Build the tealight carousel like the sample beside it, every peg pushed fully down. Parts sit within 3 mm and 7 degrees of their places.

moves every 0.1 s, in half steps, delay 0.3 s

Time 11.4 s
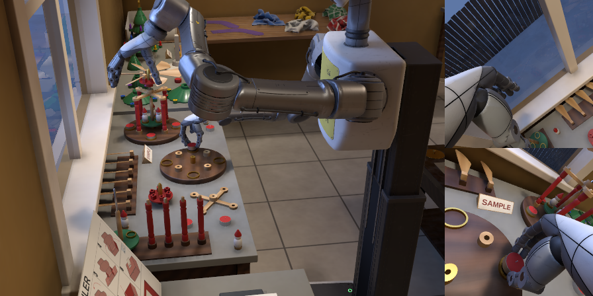C527 R469732720500600500416500554031t515526634i526573636m507573635r489547560e574700732 L440623608500600500600500503103t509510633i525388635m506387635r489387631e497601529

Rt501511497
Rt501511497
Rt501511497
R504500500t501511498
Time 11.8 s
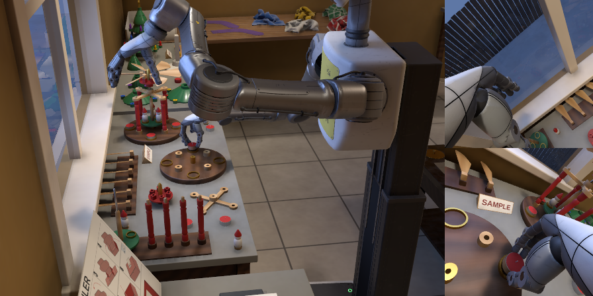C527 R469731720500600500416500554031t515526634i526573636m507573635r489547560e574700732 L440623608500600500600500503103t509510633i525388635m506387635r489387631e497601529

R504502502496500502500
R504506502e504498506
R504506500
R502508498
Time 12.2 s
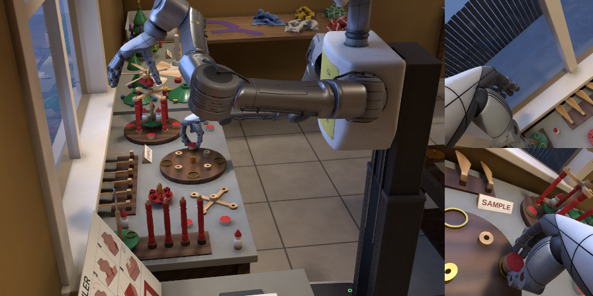C527 R469731720500600500416500554031t515526634i526573636m507573635r489547560e574700732 L440623608500600500600500503103t509510633i525388635m506387635r489387631e497601529

R502506498
R502504498
hold
R502500500
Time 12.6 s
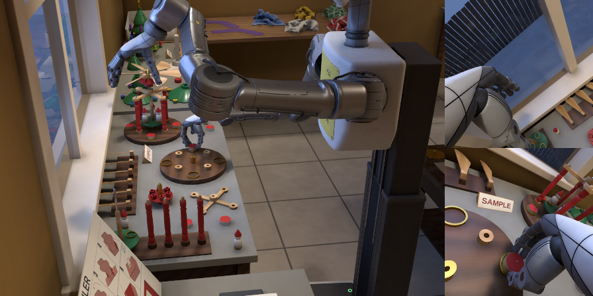C527 R470733720499600498416500554031t515526634i526573636m507573635r489547560e576700733 L440623608500600500600500503103t509510633i525388635m506387635r489387631e497602529

hold
hold
Rt501511498
R502496498t500505499i499497499m500498499
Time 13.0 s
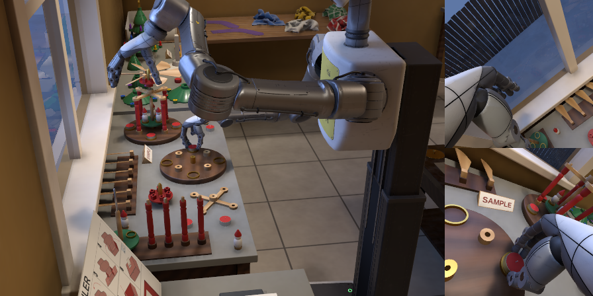C527 R470734720499600498416500554031t515526634i526573636m507573635r489547560e576700732 L440623608500600500600500503103t509510633i525388635m506387635r489387631e497602529

Rt500499500i500501500m500501500
hold
R502496498i500501500
Rt500499500i500501500m500501500
R502494498i500502500m500502500
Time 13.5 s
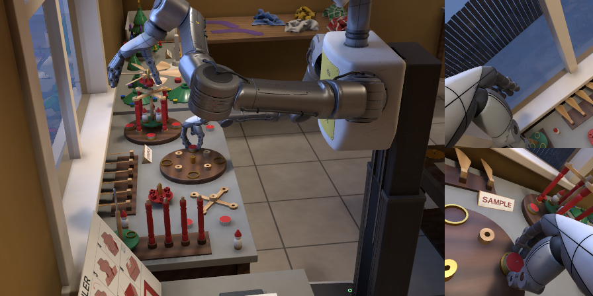C527 R470734720499600498416500554033t514524634i526574636m507574635r489547560e576700732 L440623608500600500600500503103t509510633i525388635m506387635r489387631e497602529

R502490498t499495500i500505500m500506500r500499501
R502482500t499495500i500507500m500507500r500498505
R505472508500498500500r500499506
R507464520500494500500t500499500r500499506
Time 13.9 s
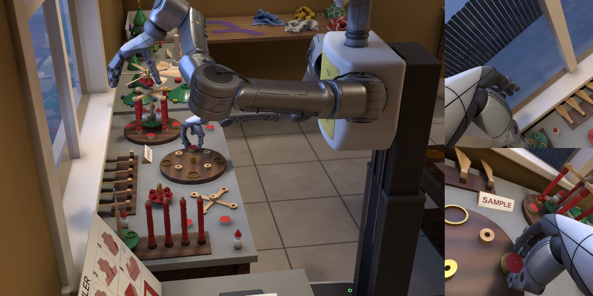C527 R470734720499600498416500554036t514523634i526576636m507576635r489547560e576700732 L440623608500600500600500503103t509510633i525388635m506387635r489387631e497602529

R517470549500484500500r500499505
R525482578500474500500r500498504
R531494598500466500500r500499503
R533502602502464500500
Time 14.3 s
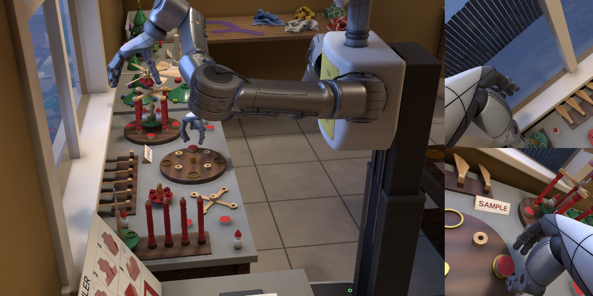C527 R470728723499600498414500551047t513519634i526583636m507582635r489545567e576698735 L440623608500600500600500503103t509510633i525388635m506387635r489387631e497602529

R531506600502462500500
R531510600502462500500
R531510600500462500500
R531512600500464500500
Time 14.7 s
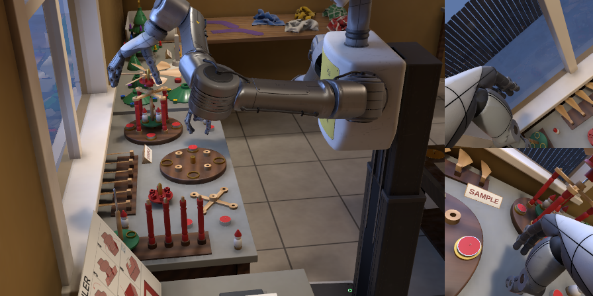C527 R476728743500600499405500530047t513519634i526583636m507582635r489543571e587686748 L440623608500600500600500503103t509510633i525388635m506387635r489387631e497602529

R531512596500466502500
R528514590502468502500
R523514573502476500500
R516510551502486500500
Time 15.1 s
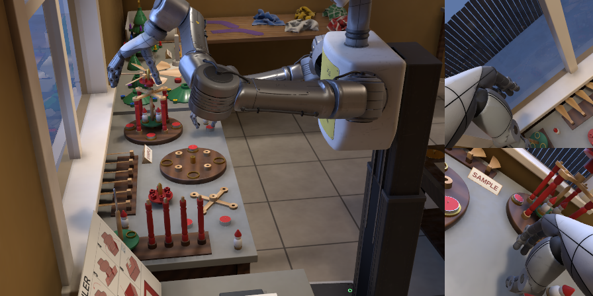C527 R482731764500600499400500503047t513519634i526583636m507582635r489543571e594670759 L440623608500600500600500503103t509510633i525388635m506387635r489387631e497602529

R510506523500494500500
hold
R504498498
hold
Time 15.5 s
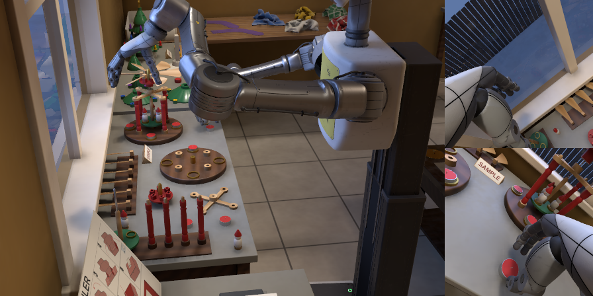C527 R485734778500600500401500488047t513519634i526583636m507582635r489543571e593659764 L440623608500600500600500503103t509510633i525388635m506387635r489387631e497602529

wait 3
R502498496
hold
R502498498
hold
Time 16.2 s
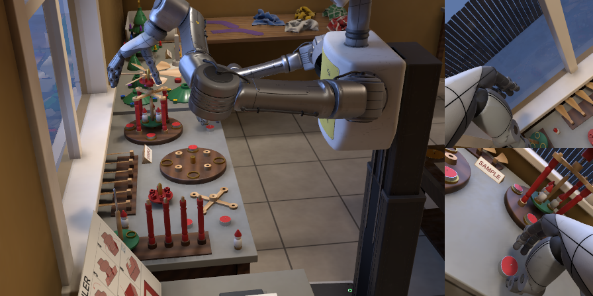C527 R486734778500600500401500488047t513519634i526583636m507582635r489543571e593658764 L440623608500600500600500503103t509510633i525388635m506387635r489387631e497602529

hold
R502510498500498500500
R502522498
R502526498
R500518498
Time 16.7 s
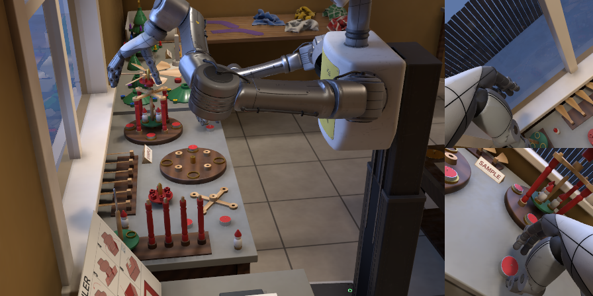C527 R486735778500600500401500488047t513519634i526583636m507582635r489543571e593659764 L440623608500600500600500503103t509510633i525388635m506387635r489387631e497602529

R500510498
R502502498
hold
hold
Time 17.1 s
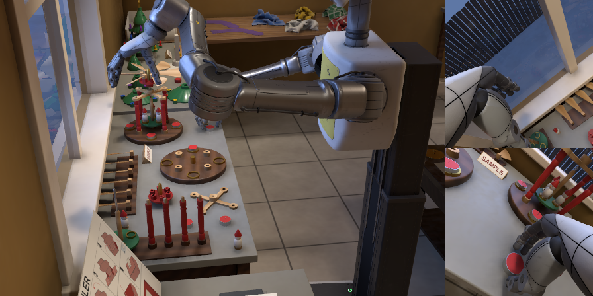C527 R485740778500600500401500487047t513519634i526583636m507582635r489543571e592661763 L440623608500600500600500503103t509510633i525388635m506387635r489387631e497602529

hold
hold
R502496500
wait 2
R502496498
hold
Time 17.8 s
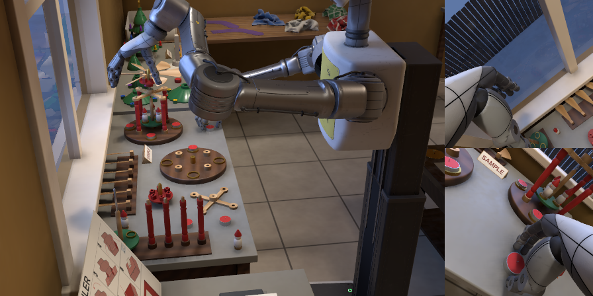C527 R485740778500600500401500487047t513519634i526583636m507582635r489543571e592662763 L440623608500600500600500503103t509510633i525388635m506387635r489387631e497602529

Rt500501500i499497500m500498500
Rt501505500i499494500m500495500
Ri500494500m500495500
Rt501504500i500494500m500495500
Rt501503500i500494500m500495500
Rt500503500i500494500m500495500
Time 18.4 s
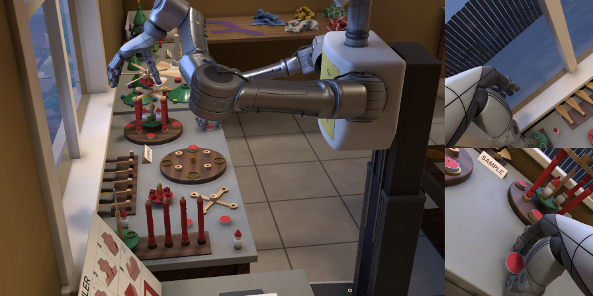C527 R485740778500600500401500487043t514521634i525580636m507580635r489543571e592662763 L440623608500600500600500503103t509510633i525388635m506387635r489387631e497602529

Rt500499500i500499500m500495500
Rt500501500i500498499m500499500
Rt501506499i499496499m500499499r500500499
Rt501512498i499494498m500497498r500500497
